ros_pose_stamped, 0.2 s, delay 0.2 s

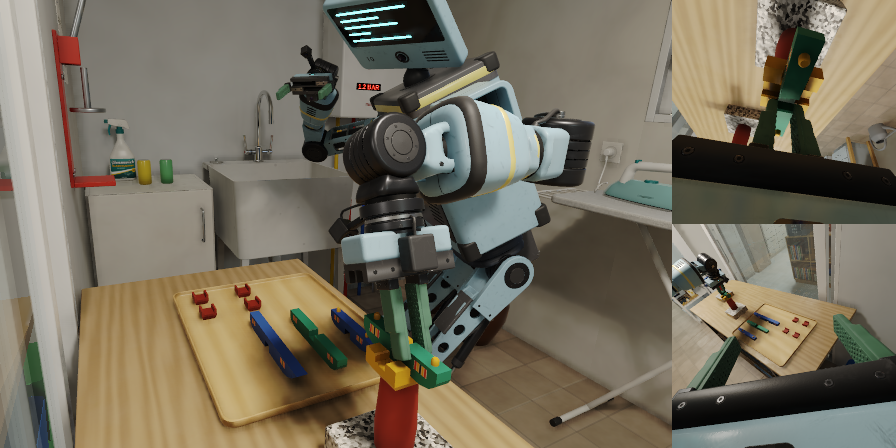R 421 -56 1193, 41 85 -33, 90 -44 -4, 110. L 358 780 935, -12 36 -93, -94 -33 -1, 17. Base. Camera 507 1177 1179, -15 -95 -27, -99 15 4
right_pose: {position: {x: 0.4211, y: -0.0556, z: 1.1929}, orientation: {x: -0.700, y: -0.419, z: -0.482, w: 0.320}}
right_gripper: {position: 0.1100}
left_pose: {position: {x: 0.3579, y: 0.7803, z: 0.9350}, orientation: {x: -0.801, y: 0.567, z: 0.154, w: 0.113}}
left_gripper: {position: 0.0170}
base: {forward: 0.0000, left: 0.0000, turn_left: 0.000}

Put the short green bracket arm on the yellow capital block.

right_pose: {position: {x: 0.4210, y: -0.0555, z: 1.1927}, orientation: {x: -0.700, y: -0.419, z: -0.482, w: 0.320}}
left_pose: {position: {x: 0.3578, y: 0.7803, z: 0.9350}, orientation: {x: -0.801, y: 0.567, z: 0.154, w: 0.113}}
left_gripper: {position: 0.0366}
base: {forward: 0.0000, left: 0.0001, turn_left: 0.000}
